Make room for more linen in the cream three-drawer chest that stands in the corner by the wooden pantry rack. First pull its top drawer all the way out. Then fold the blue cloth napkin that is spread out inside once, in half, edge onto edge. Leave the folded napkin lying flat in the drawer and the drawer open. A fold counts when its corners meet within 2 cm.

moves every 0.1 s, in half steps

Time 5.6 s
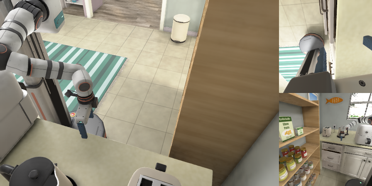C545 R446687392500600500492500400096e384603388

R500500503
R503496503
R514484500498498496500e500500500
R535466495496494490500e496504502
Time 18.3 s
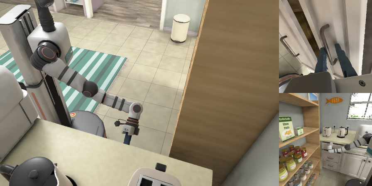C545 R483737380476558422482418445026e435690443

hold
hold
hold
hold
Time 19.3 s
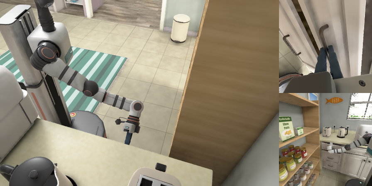C545 R485737384476558422483418445009e436690445

R521500573513498495500
R524502584521498490500
R526502589527496487500
R526502591527496487500
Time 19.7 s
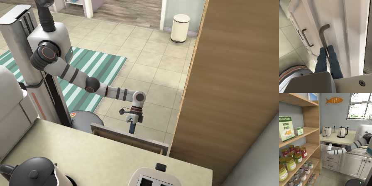C545 R491737401481569430480428434009e436691453

R526502591524496487500
R526502591524498487500
R523502586522498488500
R520502577520498491500
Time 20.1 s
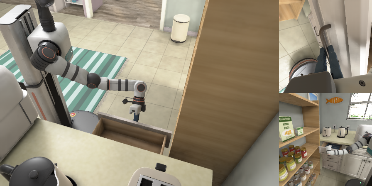C545 R497737421490581442476442422009e436690461

R514502561515500493500
R508502544511500494500
R503502528508500497500
hold
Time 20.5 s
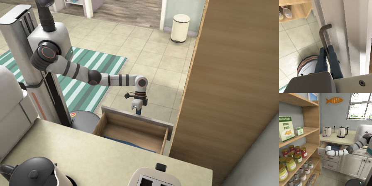C545 R500737430493586449475449418009e437688464

hold
R494502503
hold
R499498501500500500500
hold
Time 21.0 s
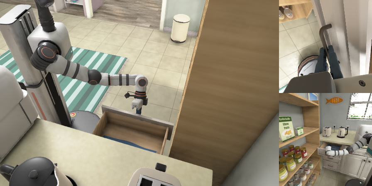C545 R500737431494586449474449418009e437688464

hold
hold
R497498500500500500510
R497498500500500500509
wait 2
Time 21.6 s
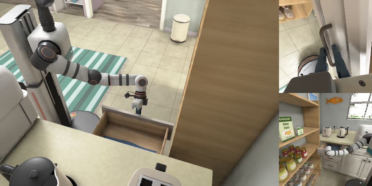C545 R500737431494586449474449418018e437688464

R497496506501500499495
R496490513508502497500
R497474514514502494500
R504444507518504487500
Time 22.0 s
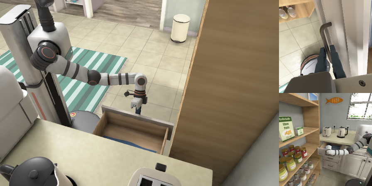C545 R500734433495589454472455415013e436689465

R511420500519508483500
R514406494521512481500
R512412479519514480495
R506438453519516480500
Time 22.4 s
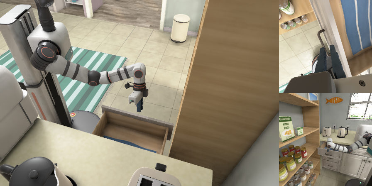C545 R503716430506595469460474412013e438687460

R500464431519520480493
R494484414519522480500
R491502411518522481495
R494522425519524483500
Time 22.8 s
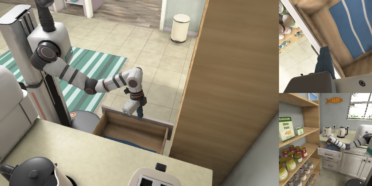C545 R502712412517597482444494418000e437688444

R503542453520524485500
R514564491518520490500
R520566531514516494500
R524538562507510496500
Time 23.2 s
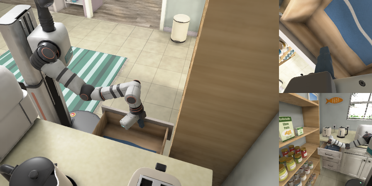C545 R505724408522597493431511428000e433691438

R524510579501504499500
R527500587501502499500
R527498587500502500500
R526498586500502500500
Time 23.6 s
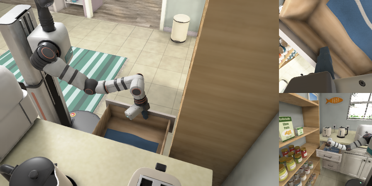C545 R511726426523597493429511430000e436690450

R526498583501502499500
R524498582503502500500
R520498575
R515496559501500499500
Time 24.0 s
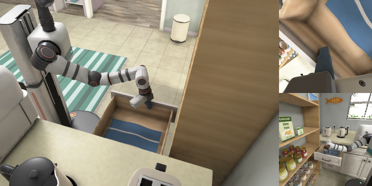C545 R516726443522597493428512432000e439686460

R511496538
R503498517
hold
hold
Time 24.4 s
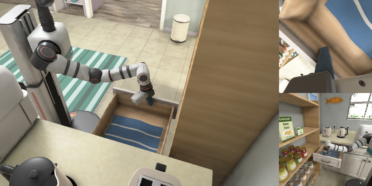C545 R518726448523597493428513432000e440684463

hold
hold
R500498503
R502498507
R503498511
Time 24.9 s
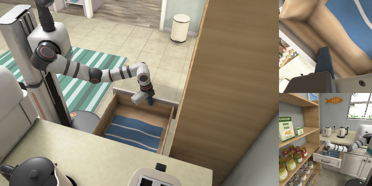C545 R518726448523597493428513432000e440684463

R503498514500502500500
R502498513
R502498513
R502500513
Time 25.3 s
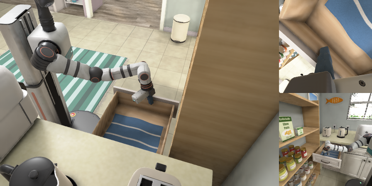C545 R519726451523597493427512433000e440683464

R502500516
R503500517
R500500503500500500500
R499500504
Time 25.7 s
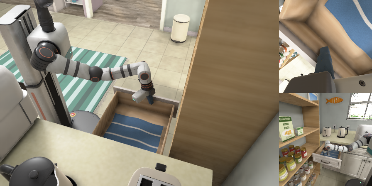C545 R519726451523597492427512433000e441682464

hold
R499500504
hold
hold
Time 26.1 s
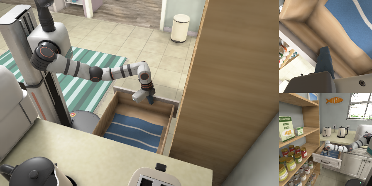C545 R519726451523597492427512433000e441682464

R493500493501492501500
R488502478502486504500
R481504459499480507500
R476506444497474509500
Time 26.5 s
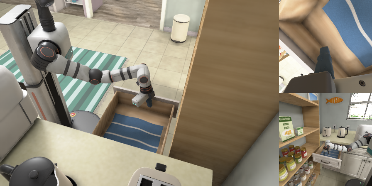C545 R516726444520598495436509424000e440684461

R469512431497470511500
R465516424497470511500
R459524422499472510500
R456530419499474510500
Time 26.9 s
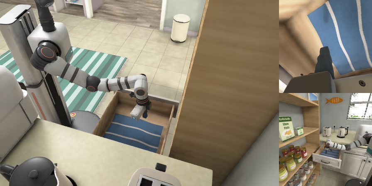C545 R508731427513599498454504411000e438687450

R453534416499476507500
R453534422499476507500
R462538436499480507500
R474542455499488504500
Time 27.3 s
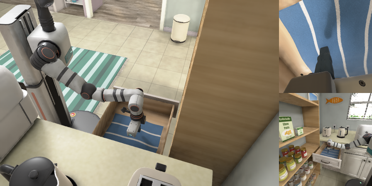C545 R500740410507600499470502405000e434690439

R487538479499494501500
R496532496
R499518501
hold
